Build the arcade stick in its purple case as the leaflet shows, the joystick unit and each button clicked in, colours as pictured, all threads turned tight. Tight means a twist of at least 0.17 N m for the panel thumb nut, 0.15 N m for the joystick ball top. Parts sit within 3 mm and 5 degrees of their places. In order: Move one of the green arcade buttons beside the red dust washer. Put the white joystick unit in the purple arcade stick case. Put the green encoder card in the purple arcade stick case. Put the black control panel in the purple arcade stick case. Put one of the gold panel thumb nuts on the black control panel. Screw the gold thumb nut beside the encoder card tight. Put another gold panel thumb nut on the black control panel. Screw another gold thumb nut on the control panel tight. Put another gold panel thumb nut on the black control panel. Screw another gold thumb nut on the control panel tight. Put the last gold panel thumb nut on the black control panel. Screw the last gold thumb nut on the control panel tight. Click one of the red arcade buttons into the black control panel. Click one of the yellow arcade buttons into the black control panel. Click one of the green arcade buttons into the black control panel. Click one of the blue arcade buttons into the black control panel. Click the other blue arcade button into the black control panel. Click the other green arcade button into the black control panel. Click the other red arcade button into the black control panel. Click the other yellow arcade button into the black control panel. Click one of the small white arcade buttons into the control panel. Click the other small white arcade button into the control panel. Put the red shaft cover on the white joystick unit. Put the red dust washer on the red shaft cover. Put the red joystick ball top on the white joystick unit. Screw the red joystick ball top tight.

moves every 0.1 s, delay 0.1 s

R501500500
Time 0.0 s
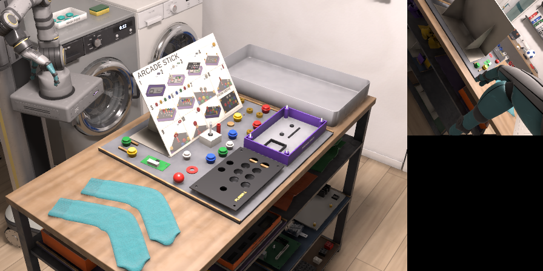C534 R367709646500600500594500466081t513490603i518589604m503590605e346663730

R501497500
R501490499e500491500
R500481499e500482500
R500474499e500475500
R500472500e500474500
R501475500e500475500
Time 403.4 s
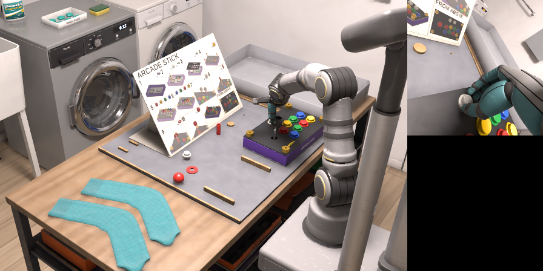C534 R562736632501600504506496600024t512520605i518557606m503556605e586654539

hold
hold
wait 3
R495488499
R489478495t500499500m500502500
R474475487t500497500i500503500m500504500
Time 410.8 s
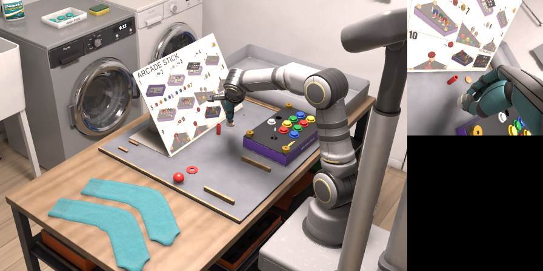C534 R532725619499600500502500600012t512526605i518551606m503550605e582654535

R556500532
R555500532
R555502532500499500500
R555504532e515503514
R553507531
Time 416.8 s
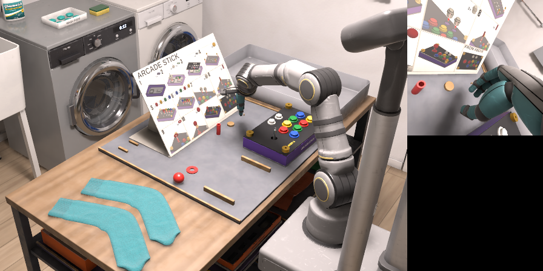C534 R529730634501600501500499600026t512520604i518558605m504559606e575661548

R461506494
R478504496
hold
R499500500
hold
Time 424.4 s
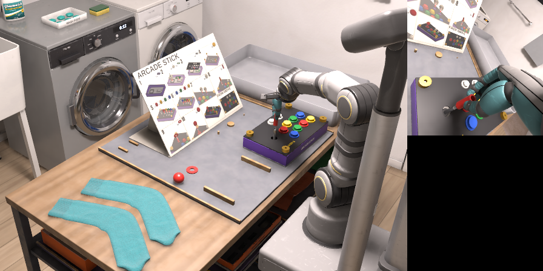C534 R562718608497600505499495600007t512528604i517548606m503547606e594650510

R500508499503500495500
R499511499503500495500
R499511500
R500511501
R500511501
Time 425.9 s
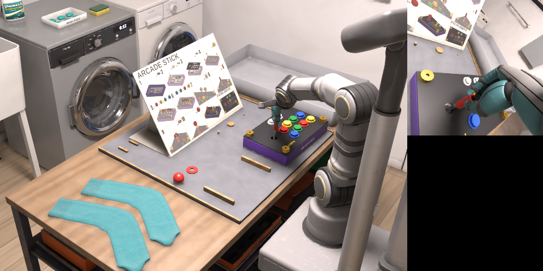C534 R562721608501600508499492600006t512529604i518548605m503546605e593650510

R499488501
hold
hold
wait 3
R500504501
R500508501
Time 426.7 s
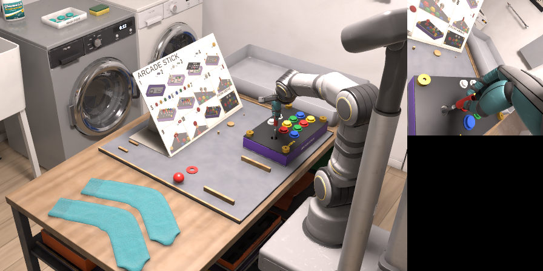C534 R562718608501600508499492600006t512529604i518548605m503546605e594651509

R500511501
R500511500500500501500
R500511500
R500510500
R499507501
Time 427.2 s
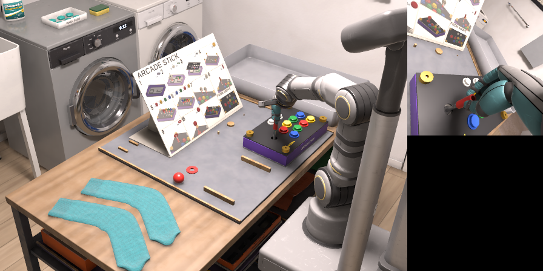C534 R562723608501600508499492600006t512529604i518548605m503546605e593650511

hold
R500501501
hold
hold
hold
R500507501
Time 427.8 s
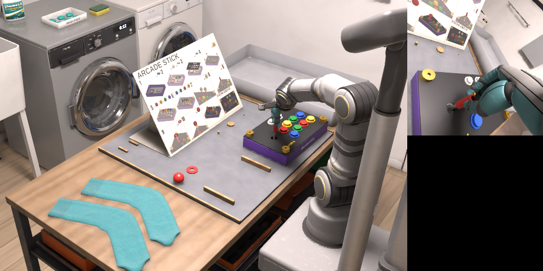C534 R562724608500600508499492600006t512529604i518548605m503546605e593650511

R500514501
R500520501
R500521500
R500517500t501507498i499495498m501498499
R500512500t501504499i499497499
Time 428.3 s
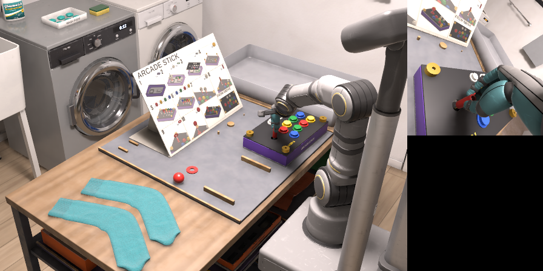C534 R562732608500600508499492600006t512529604i518548605m503547606e591650514

R500507500t500501500i500499500m500499500
Rt500499500i501500500m499500500
Rt500499500i500501500m499501500
Rt500498500i500502500m500502500
Rt500497500i500502500m500503500
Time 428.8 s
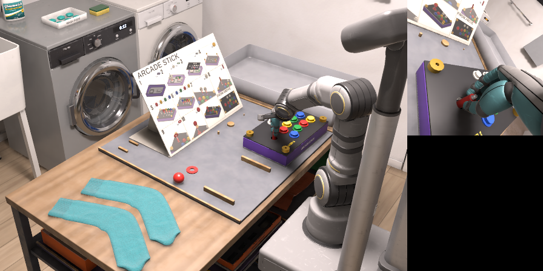C534 R562733608500600508499492600010t512527604i518551606m503548606e591650515

Rt500494500i500506500m500508500
Rt500492500i500509500m500511500
Rt500494500
hold
Rt501499500
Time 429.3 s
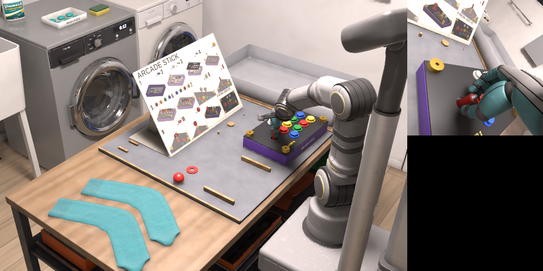C534 R562733608500600508499492600028t512519604i518560606m503559606e591650515

Rm501501499
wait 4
R499491501
R497482500t500498500i499502499m500502500
R483475494500497500500t500492500i499508499m500508500
R466476486499494500500t500491500i500509500m500509501
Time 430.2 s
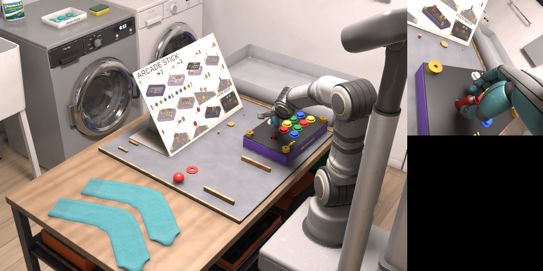C534 R561729608500600508498492600032t513517605i518562605m504562605e592650513

R449483479498491500500i500507500m500507500
R441492475497490500500
R436500474497489500500m500501500
R435504474498489500500
R436508474498489500500
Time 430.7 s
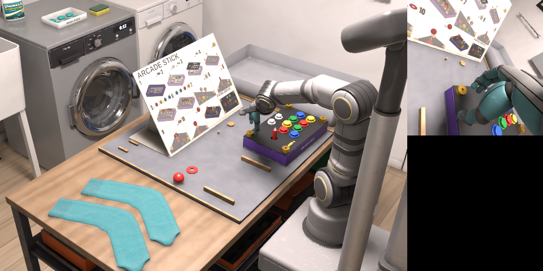C534 R539724598500600505485495599046t513510605i518569605m504569605e590650514

R436511474498489500500
R437515474498489500500
R438520475498489500500
R441527476498489500500
R446533478498489500500
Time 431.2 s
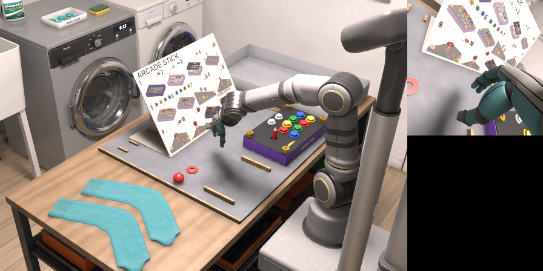C534 R508732585500600502467498594047t513510605i518569605m504569605e582652527

R457533482498491500500e474513533
R469528487498493501500
R483517493499496501500
R493508497
hold
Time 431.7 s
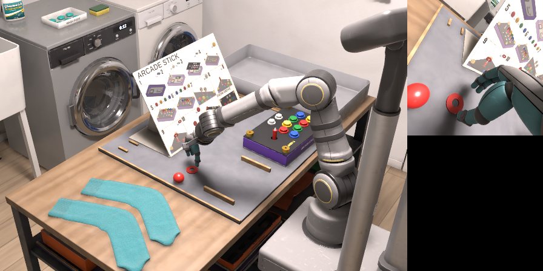C534 R495743579500600500458500591047t513510605i518569605m504569605e573656537

R501500501
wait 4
R501499501
hold
hold
R500500501
hold
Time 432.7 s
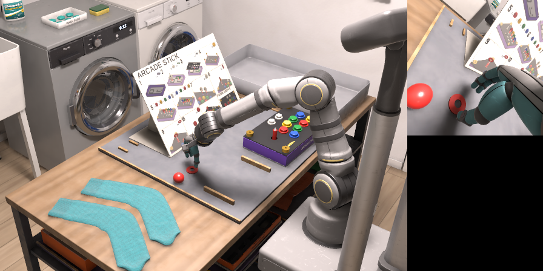C534 R495743579500600500458500591047t513510605i518569605m504569605e574656537

hold
Rt500499500i500501500m500499500
Rt500495501i499506501m500490496
Rt500488501i497513501m500475483
Rt500483499i496517499m501470467
Rt500484498i496514498m502478465
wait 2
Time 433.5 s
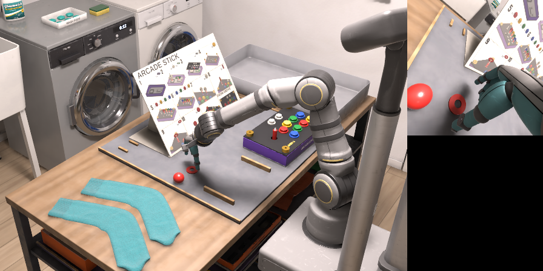C534 R495743579500600500458500591058t513492604i514587604m505538571e573656537

Rm500499495
Rm500500496
Rt500503501i500499500
R500501500t500509500i500494500
R500503500t500513496i500489493
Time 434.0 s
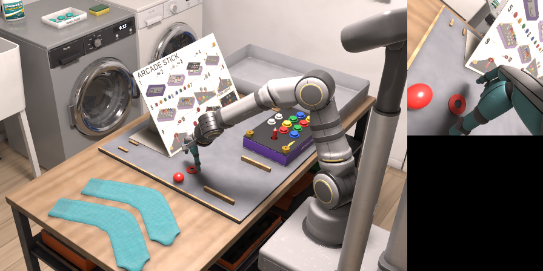C534 R495743579500600500458500591058t513490604i513586605m505537563e573656537

R500505500t500514490i500489491
R500506501t500512487i500489486
R500507501t500506497i500499500m500500499
R500507501t500504499i500496499m500500497
R500507500t500502497i500499497m500499500
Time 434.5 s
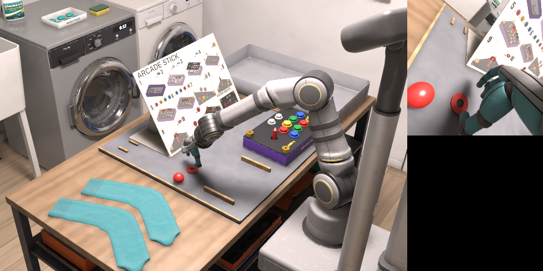C534 R495745579500600500458500591034t513508595i513572597m505537562e572657538

R500507500t500500499i500498497m500500501
R500510500t500502500i500498499m500500499
R500513500t500499499i500500498m500500501
R500516501t500501498i500500499
R500517501t500503498i500498499m500500499
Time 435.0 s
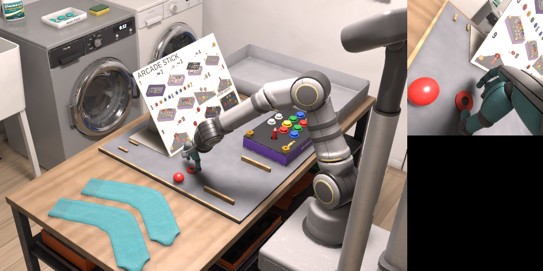C534 R495750579500600500458500591030t513510594i513568593m505536561e570658539

R500514500t500503499m500500497
Rt500499500i500500499m500501500
Rt500501499i500499499m500500499
Ri500498499m500500498
Rt500502499i501496498
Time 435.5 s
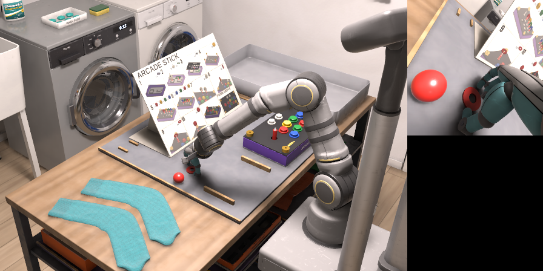C534 R495754579500600500458500591028t513512592i513567592m505537561e569659540

Rt500504499i501495499m500500497
Rt500505499m500500497
R500500501i500497500
Rt500503499m500500498
Rt500499500i500498501m500500506
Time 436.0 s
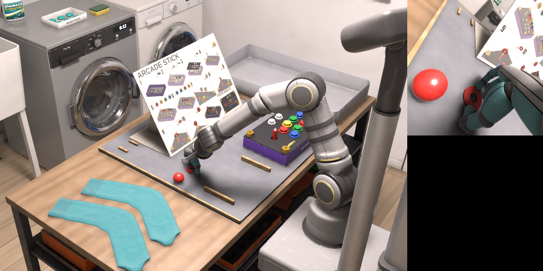C534 R495754579500600500458500591020t513517590i514562591m505537556e569659541

Rt501500500i500500501
Rt500499500i500498500m500500505
R500497500t501503500i501495499m500500499
R500493500
R500490500t501504499m500500497
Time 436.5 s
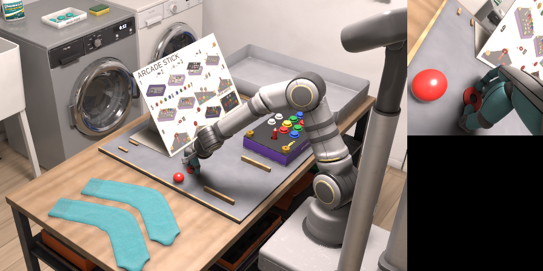C534 R495754579500600500458500591019t514517590i514560591m505536561e569659540

R501488501t500505499m500500497
R502477502i500496499
R505460503500499500500m500500497
R512446506
R522442510500498500500
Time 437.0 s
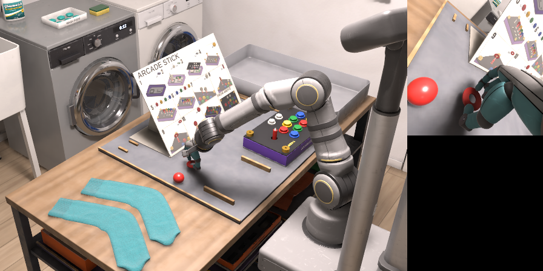C534 R496743580500600500458500591018t514517591i514560592m505536556e575655535

R534448515500498500500m500501498
R544458519499497500500
R552469523
R557478526500498499500
R560486527500498499500
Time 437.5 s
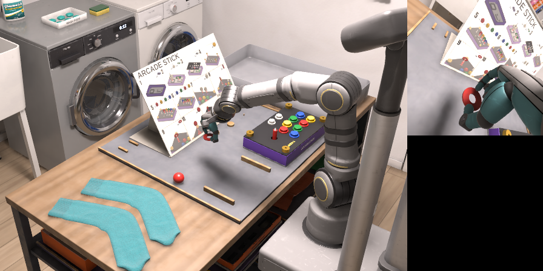C534 R513723587499600500455500589019t514517591i514560592m505537554e587650519

R561491527500498499500
R562495527500498500500
R562497527500497500500
R562500527
R561502527500497499500
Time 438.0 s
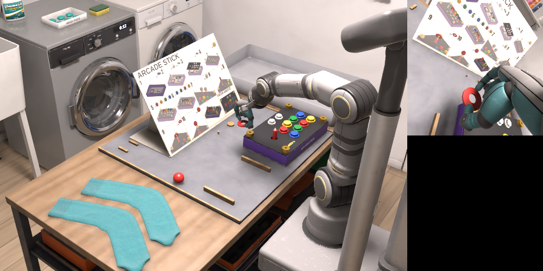C534 R543720600499600500452499588019t514517591i514560592m505537554e593650512

R556508525
R549514522500498499500
R534515515
R518510508
hold
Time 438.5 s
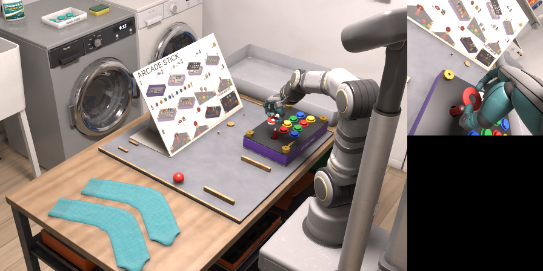C534 R562724608499600500450500586019t514517591i514560592m505537554e594650516

hold
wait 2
R500500501
R499500501
hold
hold
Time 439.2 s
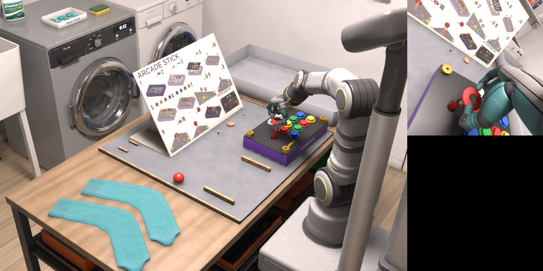C534 R562725609500600500450500587019t514517591i514560592m505537554e594650516

R499500500
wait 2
R500502501
R500509501t500508497i502491497m500500501
R500518502t500513495i502487494
R499521501t501516494i503484493m500500499
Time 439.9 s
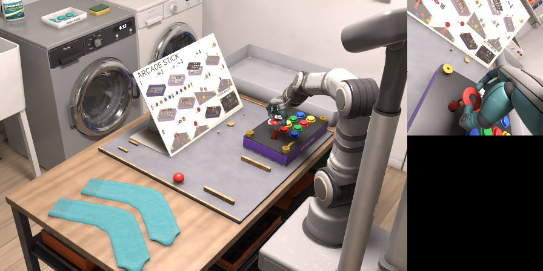C534 R562728609500600500450500586019t514517591i514560592m505537555e594650517

R500519501t501517494
R500512500
R500506500
hold
hold
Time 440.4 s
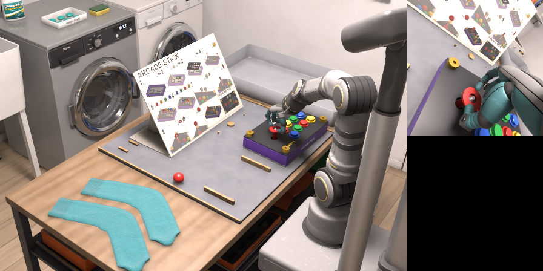C534 R562733609500600500450500586019t513517591i515560592m505537553e593650520

hold
R499499500
R499498499
hold
R500502499
R500506500
hold
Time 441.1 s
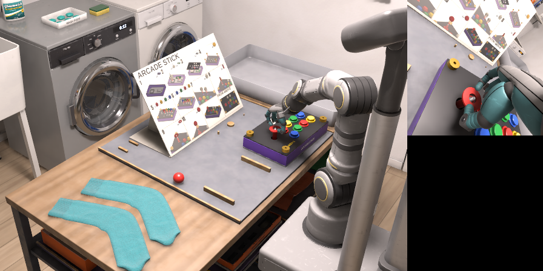C534 R562733608500600500450500586019t513517591i515560592m505537553e593650519

hold
hold
hold
R500506501t502514495i502486494m500501499
R500511501499500501500t501512495i501488495
R500513501496500506500t501511496i501489496
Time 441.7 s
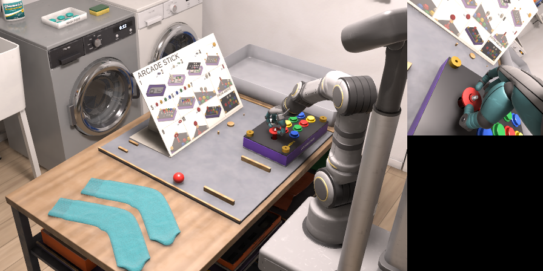C534 R562735608499600500450500587019t514517591i514560592m505538553e593650521

R501511501493500511500t500510496i501490496
R501509501492500515500i502491497
R501508501492500515500t500509497
R500507502494500511500t500508497i501491497
R500506502496500507500t500506498i500493498
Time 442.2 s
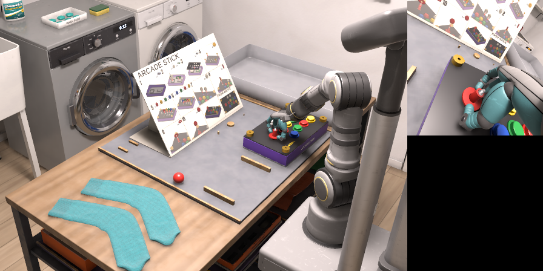C534 R562740608480597489450500587019t514518591i514560592m505538552e591651527

R500505501t500502499i500498499
Rt500499500i501500500
Rt500498500i500501500
Rt500497500i500502500
Rt499495500i499506500m500499502
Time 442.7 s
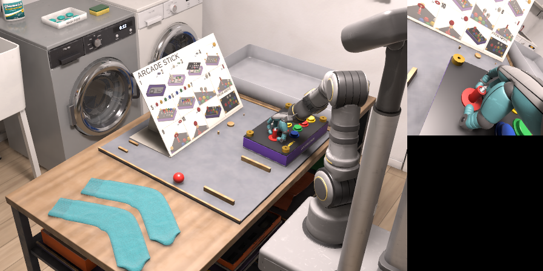C534 R562741608478597488450500587021t513516591i514561592m505538552e591651529

Rt499495500i499507499m500498506
Ri499505499m500499507
Rm500499506
Rm500500505
hold
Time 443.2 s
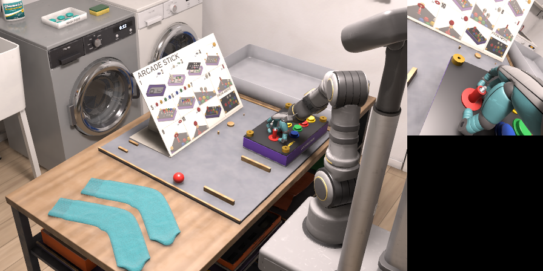C534 R562741608478597488450500587028t512511591i513567592m505536560e591651529

hold
hold
hold
hold
R500489500
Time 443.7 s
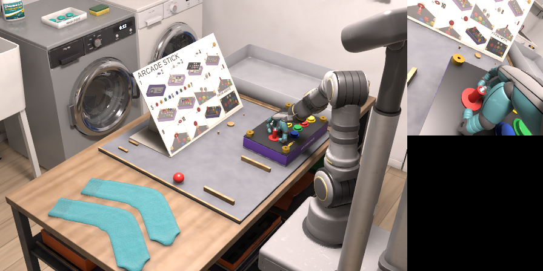C534 R562741608478597488450500587028t512511591i513567591m505536562e591651529

R498477500
R492463496501499499500
R482459491501499498500t500499500i500501500
R467467482502498497500
R454481475502497496500
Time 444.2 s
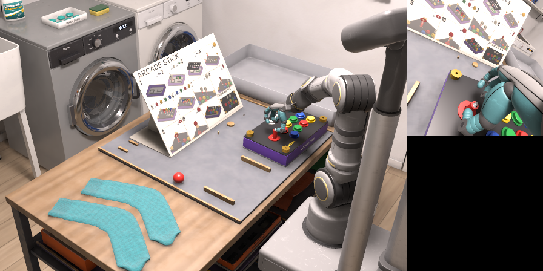C534 R557727605480597489449500586029t513510591i513568591m505537562e594650519

R445492470502496496500
R443497469502496496500
R443499468502496496500
R443501468503496496500
R443502468503496496500
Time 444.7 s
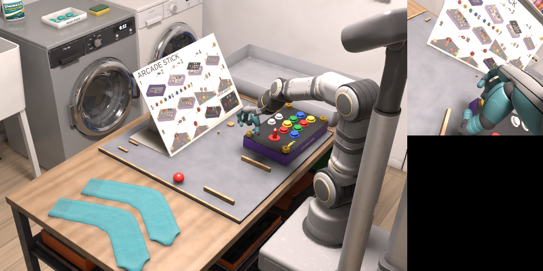C534 R533725591488599492444500583030t513510591i513568591m505537562e594650514

R443504469503496497500
R443506469502496497500
R443507469502496497500
R443509469502497497500
R444512469503497497500
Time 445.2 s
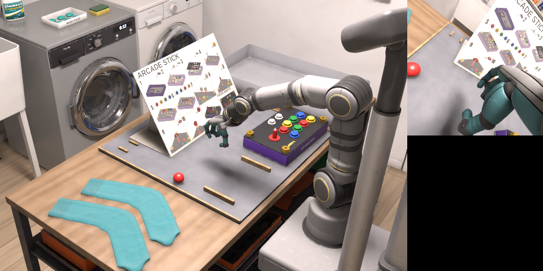C534 R508728577495600495439500579030t513510591i513568591m505537562e587650519

R445516470503497497500
R448519471503496497500e471511538
R456519476503497497500
R467516483502498498500
R481510490
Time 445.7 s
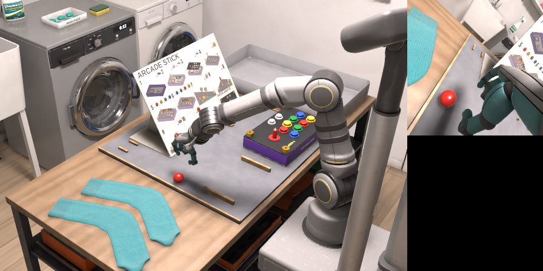C534 R486736565500600499435501576030t513510591i513568591m505537562e575655533

R492504496501499500500
hold
hold
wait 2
R501500501
Rt500500501i500501502m500500501
